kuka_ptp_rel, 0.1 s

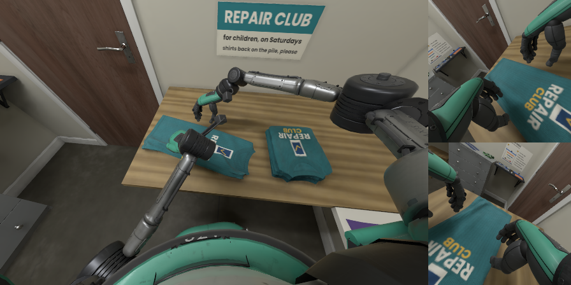R joints 83 31 -95 70 118 -47 -42, 559 -44 85, -12 11 -99, 38 92 5, 40, tips 15 20 124, 21 74 126, 4 74 125, -12 75 122, -28 78 109. L joints 12 1 -43 117 -35 -105 71, 415 33 84, 14 -8 -99, -77 -64 -6, 40, tips 15 -20 124, 21 -74 125, 4 -74 125, -13 -75 121, -28 -77 109. Torso joints 285. Base. Head -9 49. Camera 111 -12 530, 58 -10 -81, -15 -99 1

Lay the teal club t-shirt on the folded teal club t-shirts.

R: PTP_REL {A1 -0.57, A2 -1.09, A3 -0.15, A4 -1.74, A5 1.22, A6 -0.74, A7 -2.30}
R: GRIP(39.8)
L: PTP_REL {A1 -0.28, A2 -0.36, A3 0.14, A4 -1.22, A5 -0.64, A6 0.35, A7 1.50}
L: GRIP(40.3)
